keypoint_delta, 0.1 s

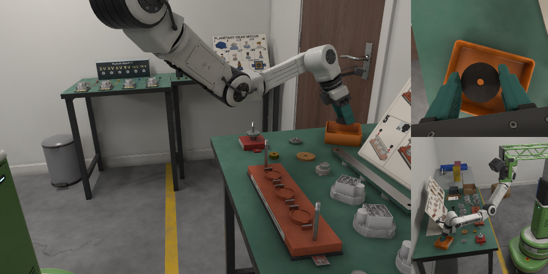R 457 337 1002, 45 89 3, 5 0 -100, 51. Base. Camera 411, -2 36 93, 100 4 0

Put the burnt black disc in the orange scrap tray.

R502516497501501490500501509 B500500500
